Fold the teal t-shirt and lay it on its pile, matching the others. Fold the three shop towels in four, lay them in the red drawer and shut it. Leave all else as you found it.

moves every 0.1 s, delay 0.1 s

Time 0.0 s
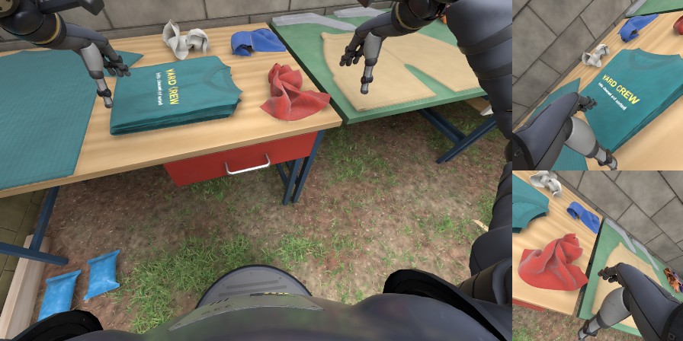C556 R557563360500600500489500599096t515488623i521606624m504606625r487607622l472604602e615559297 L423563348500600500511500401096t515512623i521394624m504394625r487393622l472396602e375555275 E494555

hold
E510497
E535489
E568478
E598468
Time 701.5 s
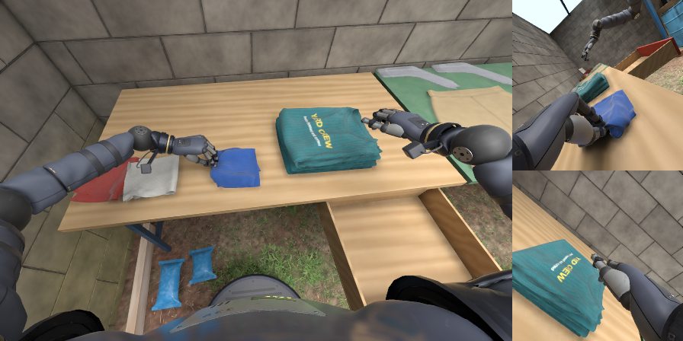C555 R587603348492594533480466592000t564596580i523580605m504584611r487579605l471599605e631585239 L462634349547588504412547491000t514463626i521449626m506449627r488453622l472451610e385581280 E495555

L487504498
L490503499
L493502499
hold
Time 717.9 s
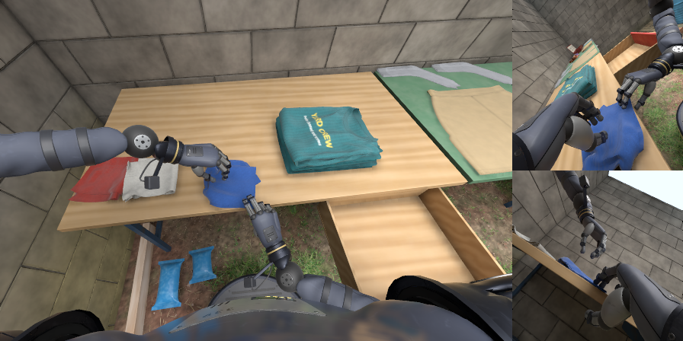C555 R495647313462547580480412542050t515514624i524579625m506579625r490540566l479539560e589626233 L472622327521598505405521479018t516470625i521437625m504437626r487436622l472434609e378551280 E495555

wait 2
R501500499
R501500497
R501500495
R501500493
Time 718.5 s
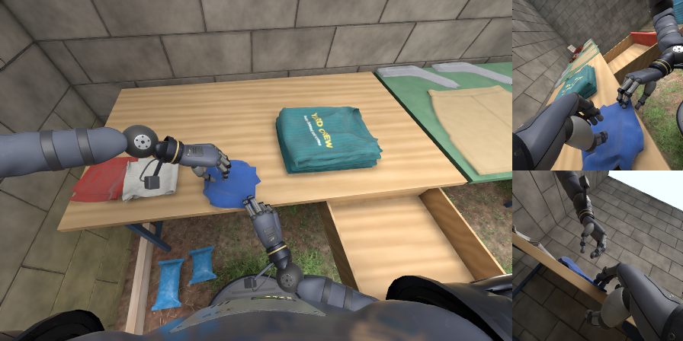C555 R495647313462547580480412542050t515514624i524579625m506579625r490540566l479539560e590626233 L472622327521598505405521479018t516470625i521437625m504437626r487436622l472434609e378551280 E495555

R501500493i500501500m500501500
R500500493i500501500
R500500493i501500500
R501500493i500499500m500499500
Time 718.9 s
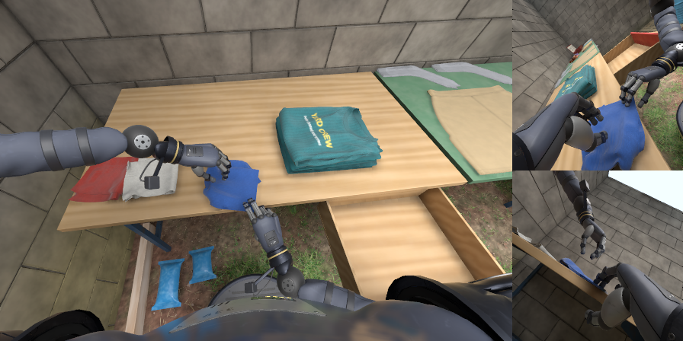C555 R495647310462547580480412542051t515514624i524580625m506580625r490540566l479539560e590625231 L472622327521598505405521479018t516470625i521437625m504437626r487436622l472434609e378551280 E495555

R501500494m500499500
R501500495
R501500496
R500500497
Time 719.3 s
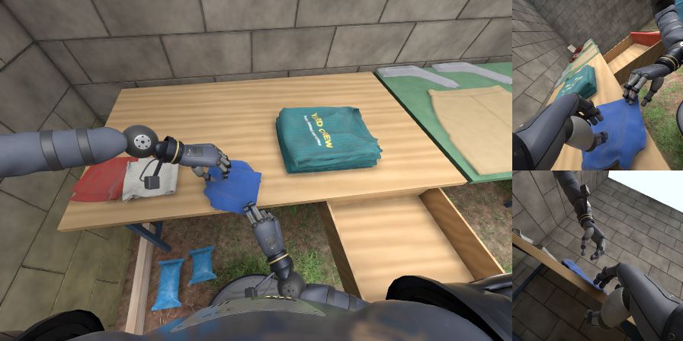C555 R495647307462547580480412542051t515514624i524579625m506580625r490540566l479539560e591625230 L472622327521598505405521479018t516470625i521437625m504437626r487436622l472434609e378551280 E495555

R500500498
hold
hold
hold
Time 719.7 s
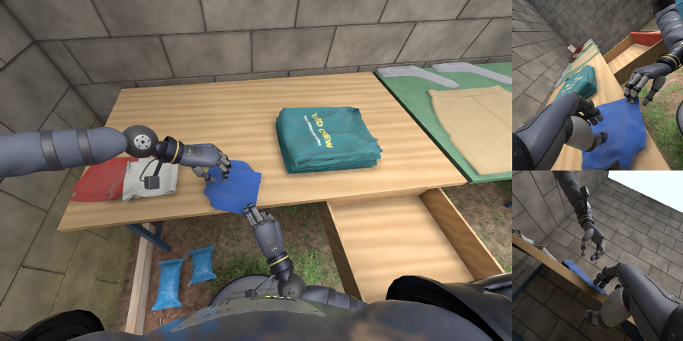C555 R496647306462547580480412542050t515514624i524579625m506580625r490540566l479539560e591624229 L472622327521598505405521479018t516470625i521437625m504437626r487436622l472434609e378551280 E495555

Rt500505500i500495500m500495500
R500499501
R500498501t500505500i500495500m500495500
R499497501t500504500i500495500m500495500
R499497501t500503500i500495500m500495500
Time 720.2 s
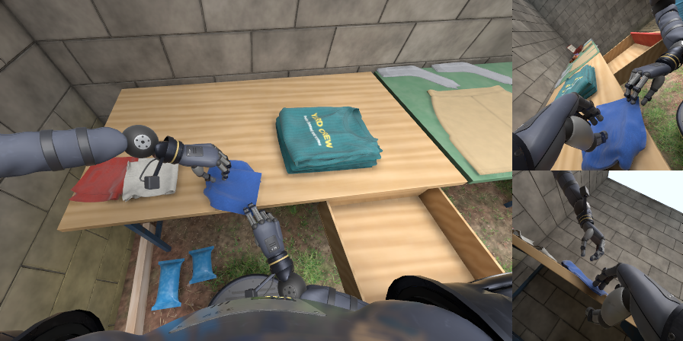C555 R495646307462547580480412542041t515519624i524574625m506576626r490540566l479539560e591624230 L472622327521598505405521479018t516470625i521437625m504437626r487436622l472434609e378551280 E495555

R500497501t500503500i500495500m500494500
R500496501t500503500i500495500m500494500
R499496501t500504500i500495500m500494500
R499497500t500504500i500495500m500494499
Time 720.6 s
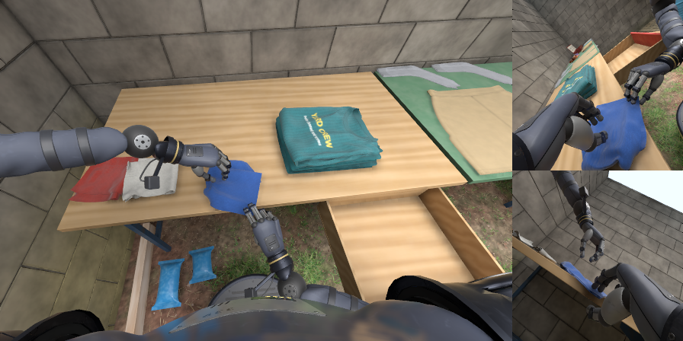C555 R495645307462547580480412542030t515523624i524567625m506569626r490540566l479539560e591624229 L472622327521598505405521479018t516470625i521437625m504437626r487436622l472434609e378551280 E495555

R500497500t500504500i500495500m500494499
R500497501t500504500i500495500m500494500
R499497502t500504500i500495500m500495500
R499497502t500504500i500494500m500495500
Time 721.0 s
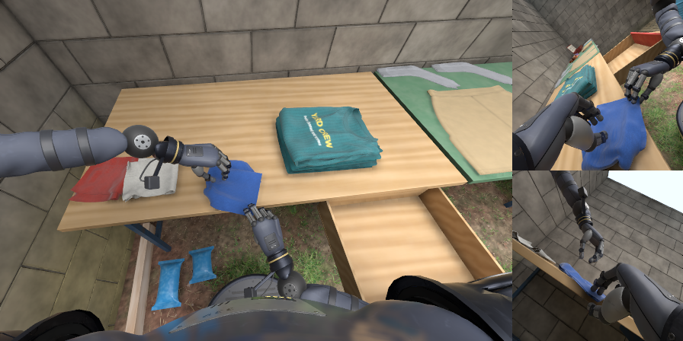C555 R495643307462547580480412542019t515528624i524561626m506562625r490540566l479539560e591624229 L472622327521598505405521479018t516470625i521437625m504437626r487436622l472434609e378551280 E495555

R499497501t500504500i500494500m500495500
R499497501t500504500i500494500m500495500
R499497501t500504500i500494500m500495500
R500497502t500505500i500494499m500494500
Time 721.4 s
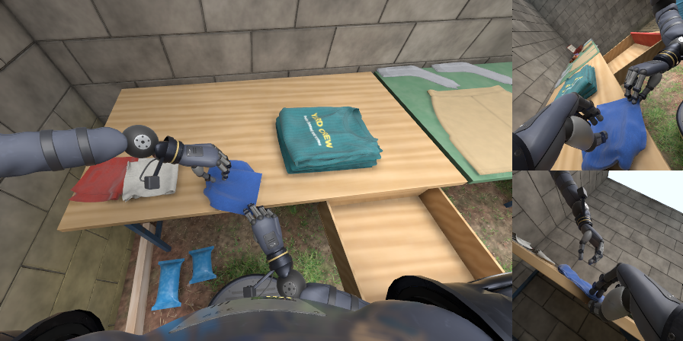C555 R495642308462547580480412542008t515532624i524554626m506556626r490540566l479539560e591625229 L472622327521598505405521479018t516470625i521437625m504437626r487436622l472434609e378551280 E495555

R500497502t500505500i500493498m500494499
Rt500506500m500494500
Rt500507499m500494499
R500500500t500508499
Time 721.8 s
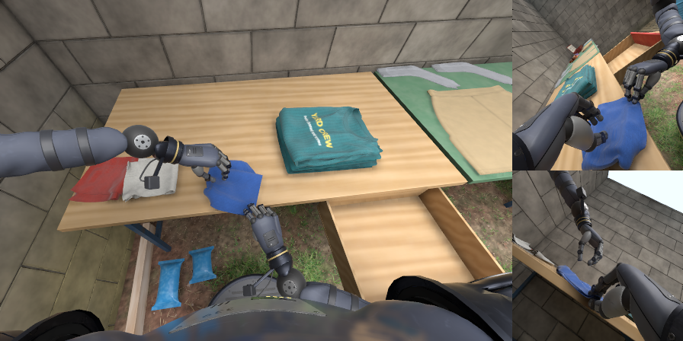C555 R494641309462547580480412542001t515535625i525549625m507552627r490540566l479539560e591625229 L472622327521598505405521479018t516470625i521437625m504437626r487436622l472434609e378551280 E495555

Rt500511497i498497499m499494497l500500499
Rt502523491i496491496m498488493r500500497l500500498
Rt503534484i494485493m497482489l501500497
Rt504535483i494483493m497481489r500500497
Rr500500497l501501497
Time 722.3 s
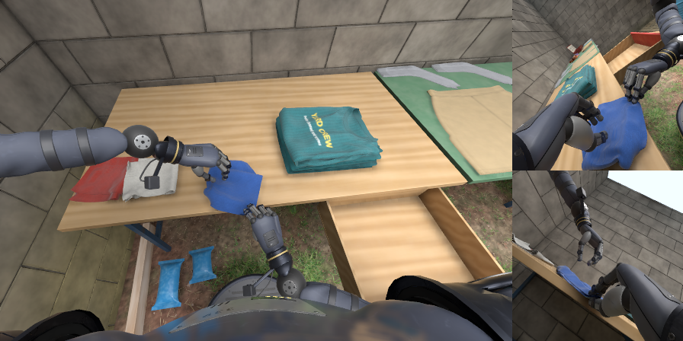C555 R494641309462547580480412542000t516537625i524549625m508551626r490540564l479539558e591625229 L472622327521598505405521479018t516470625i521437625m504437626r487436622l472434609e378551280 E495555

Rr500500497
R500500501r500500497l500500498
Rr500500497l500500498
Rl500500498
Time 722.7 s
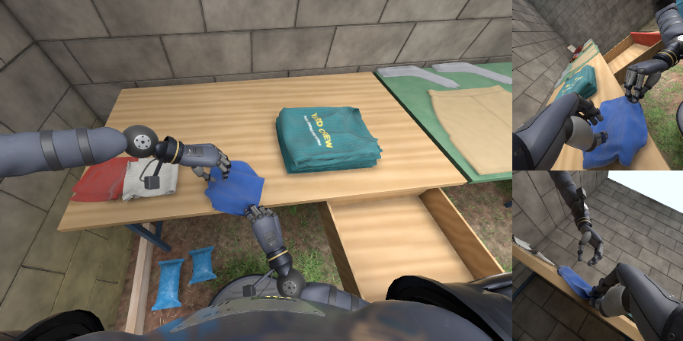C555 R494641308462547580480412542000t515537625i523548625m506549626r490540561l479540555e591625229 L472622327521598505405521479018t516470625i521437625m504437626r487436622l472434609e378551280 E495555

R500499498497500499500r500501497l500501498
R500497495495500497500l500501498
R500495492492500496500
R501495489490500496500t504535483r500501499l500501499e495494475
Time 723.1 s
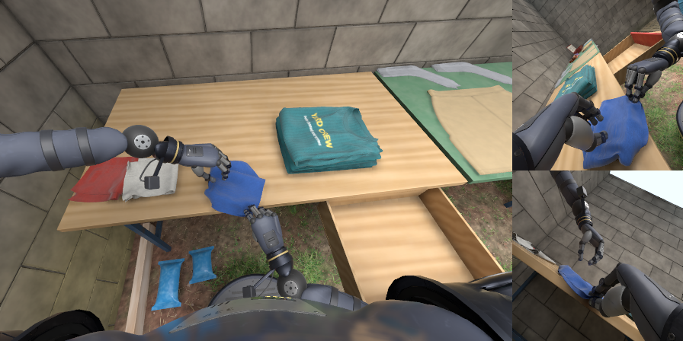C555 R495640307463551578478414546000t515537625i523548625m506549626r490541557l478541552e591624226 L472622327521598505405521479018t516470625i521437625m504437626r487436622l472434609e378551280 E495555

R501495487491500496500
R501497487491500495500r499502499
R502498489492500496500
R502498489493500497500
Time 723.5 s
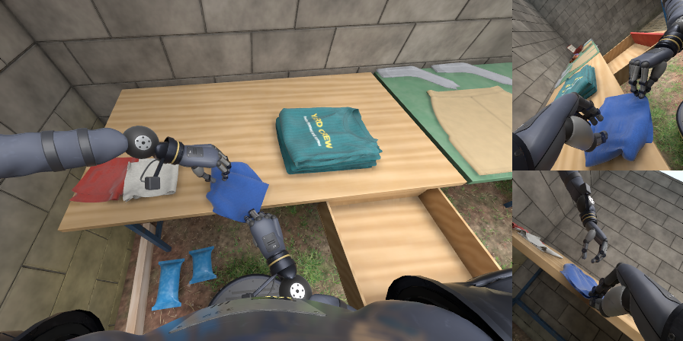C555 R495640302467564569473423558000t515537625i523548625m506549626r490542556l478542551e589622216 L472623327521598505405521479018t516470625i521437625m504437626r487436622l472434609e378552280 E495555

R502498489493500497500
R502498491494500497500
R502499493496500497500
R501500495497500498500
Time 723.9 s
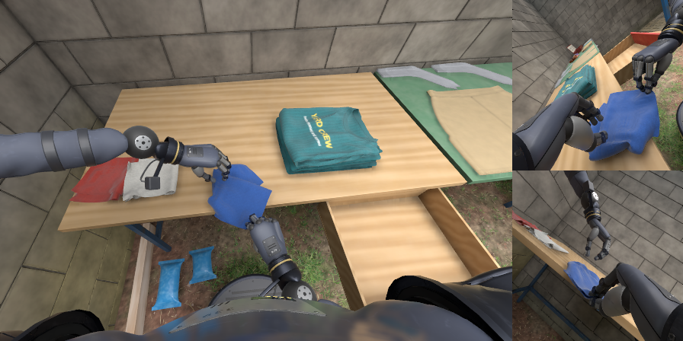C555 R496639297470572562469431565000t515537625i523548625m506549626r490543556l478542551e589621212 L472623327521598505405521479018t516470625i521437625m504437626r487436622l472434609e378551280 E495555

hold
R500500499
hold
hold
hold
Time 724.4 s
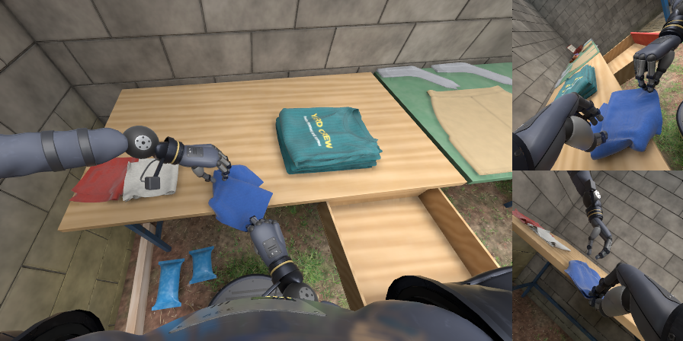C555 R496639296471574560468433567000t515537625i523548625m506549626r490543556l478542551e589620211 L472623327521598505405521479018t516470625i521437625m504437626r487436622l472434609e378551280 E495555

Lt499502500i500496501m500499500
Lt499512502i501484503m500491502r500507496l501502499
Lt499527501i502474502m501476502r502522480l505515492
Lt500534499i502466499m502469502r503524461l507525476
Lt501530496m502470498r503514458l506523459
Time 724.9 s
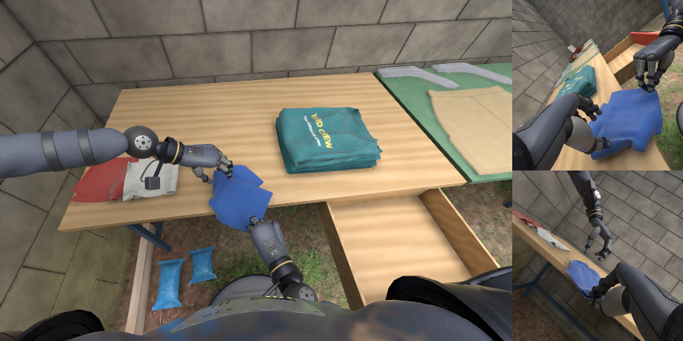C555 R496639296471574560468433567000t515537625i523548625m506549626r490543556l478542551e589620211 L472623327521598505405521479056t515489627i522416628m504420628r488453608l475445604e378551280 E495555

Li501485496m502479497r501502468l502510462
Lr500498484
Lm500496499r499499494l500499494
Lr500500497l500500497
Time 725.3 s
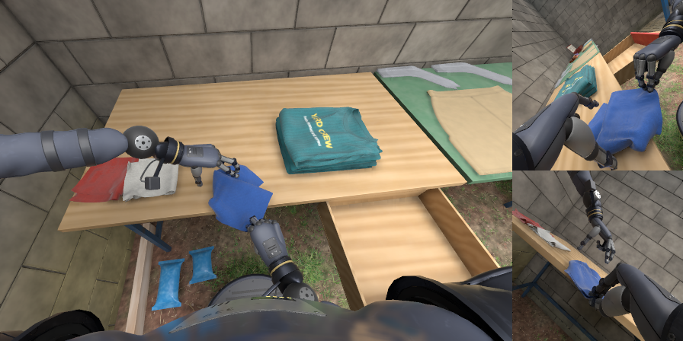C555 R496639296471574560468433567000t515537625i523548625m506549626r490543556l478542551e589620211 L472623327521598505405521479096t516512623i523398626m507394625r490460568l479461562e378551280 E495555

Lt499492502i500501500m500503500l500500498
R500499500 L503499499500501501500t499482502i500509500m500512500r500500499
R500498500501500501500 L506497499500502502500m500512500
R501497501503500502500 L511496498499503503500t500489500i500506499m500512500
R501496501504500502500 L514495497499504504500t500490500i500507499m500512500
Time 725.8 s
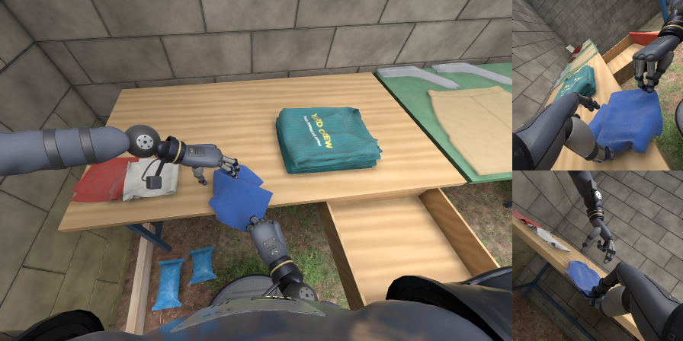C555 R496639296471574561468432566000t515537625i523548625m506549626r490543556l478542551e589620211 L473622327519598504404520480077t515497625i523407626m506404625r490460566l479461560e379550282 E495555

R501496501504500502500 L515495497500504505500t500489500i500509500m500512500
R501496501504500502500 L515496497500504505500t500489500i500510500m500512500
R501495501504500502500 L515496497499505505500t500491500i500511500m500512500
R501495501504500502500 L515496498499505505500t500498500i500510500m500505500
